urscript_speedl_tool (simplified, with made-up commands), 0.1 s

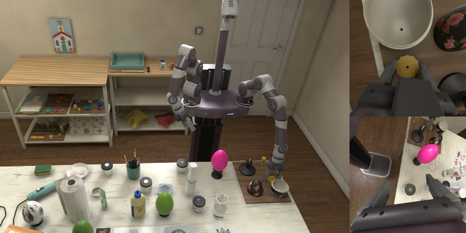R 144 1116 1404, 52 84 -15, 37 -38 -85, 94. L 691 1378 1235, -8 95 -31, -97 0 24, 61. Base. Camera 1407, 3 59 80, 100 -5 0

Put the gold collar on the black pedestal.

right: speedl(in_tool([0.000, 0.000, 0.000, 0.00, 0.00, 0.00]), a=5)
right: rq_move(0)
left: speedl(in_tool([0.016, 0.001, -0.036, 0.00, 0.00, 0.00]), a=5)
left: rq_move(107)
set_base([0.000, 0.000, 0.00])
